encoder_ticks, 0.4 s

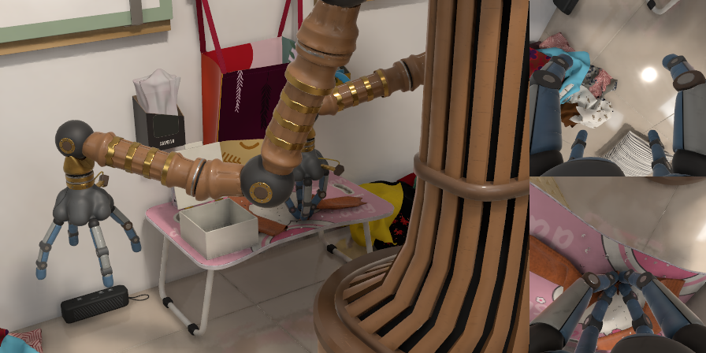R joints 26 50 -106 86 50 -75 3, 560 7 283, 0 0 -100, 39 92 0, 5, tips 0 -11 181, 13 2 181, 0 14 181, -15 1 180. L joints 26 16 19 89 -5 -104 45, 511 612 348, 0 0 -100, 0 -100 0, 195, tips 0 110 179, 110 0 179, 0 -110 179, -110 0 179. Torso joints 15. Base. Camera -1020 1072 1197, 79 -47 -39, -52 -85 -2
2348,2618,847,3026,2614,1190,2088,5,0,-11,181,13,2,181,0,14,181,-15,1,180,2341,2228,2263,3063,1989,865,2557,195,0,110,179,110,0,179,0,-110,179,-110,0,179,15,0,0,2048

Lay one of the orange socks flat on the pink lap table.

2366,2648,849,3080,2635,1159,2103,0,0,1,174,-4,0,171,0,-3,172,0,0,172,2341,2228,2263,3064,1989,863,2557,195,0,110,179,110,0,179,0,-110,179,-110,0,179,14,0,0,2048
